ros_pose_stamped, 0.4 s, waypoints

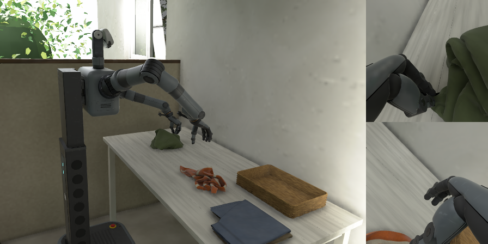R 516 -365 1004, -1 1 -100, 98 20 -1, 79, tips 17 -1 124, 28 94 125, 6 94 125, -17 94 121. L 674 199 858, 0 -1 -100, -64 77 0, 0, tips 15 -35 123, 24 -49 124, 6 -49 125, -13 -48 121. Base. Camera -393 -1690 1548, 50 83 -27, 86 -50 4
right_pose: {position: {x: 0.5156, y: -0.3649, z: 1.0039}, orientation: {x: -0.632, y: -0.775, z: 0.001, w: 0.007}}
right_gripper: {position: 0.0785}
right_thumb: {thumb_x: 0.0169, thumb_y: -0.0009, thumb_z: 0.1235}
right_index: {index_x: 0.0279, index_y: 0.0942, index_z: 0.1247}
right_middle: {middle_x: 0.0056, middle_y: 0.0941, middle_z: 0.1248}
right_ring: {ring_x: -0.0168, ring_y: 0.0940, ring_z: 0.1213}
left_pose: {position: {x: 0.6741, y: 0.1990, z: 0.8584}, orientation: {x: 0.339, y: -0.941, z: 0.002, w: 0.003}}
left_gripper: {position: 0.0000}
left_thumb: {thumb_x: 0.0153, thumb_y: -0.0347, thumb_z: 0.1233}
left_index: {index_x: 0.0236, index_y: -0.0489, index_z: 0.1244}
left_middle: {middle_x: 0.0056, middle_y: -0.0487, middle_z: 0.1247}
left_ring: {ring_x: -0.0126, ring_y: -0.0476, ring_z: 0.1214}
base: {forward: 0.0000, left: 0.0000, turn_left: 0.000}

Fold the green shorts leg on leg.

right_pose: {position: {x: 0.5156, y: -0.3648, z: 1.0038}, orientation: {x: -0.632, y: -0.775, z: 0.001, w: 0.007}}
right_gripper: {position: 0.0789}
right_thumb: {thumb_x: 0.0168, thumb_y: -0.0017, thumb_z: 0.1235}
right_index: {index_x: 0.0283, index_y: 0.0941, index_z: 0.1247}
right_middle: {middle_x: 0.0056, middle_y: 0.0942, middle_z: 0.1245}
right_ring: {ring_x: -0.0169, ring_y: 0.0942, ring_z: 0.1213}
left_pose: {position: {x: 0.6780, y: 0.2025, z: 0.8785}, orientation: {x: 0.351, y: -0.936, z: 0.002, w: 0.003}}
left_thumb: {thumb_x: 0.0215, thumb_y: -0.0730, thumb_z: 0.1042}
left_index: {index_x: 0.0216, index_y: -0.0256, index_z: 0.1123}
left_middle: {middle_x: 0.0056, middle_y: -0.0369, middle_z: 0.1182}
left_ring: {ring_x: -0.0122, ring_y: -0.0483, ring_z: 0.1213}
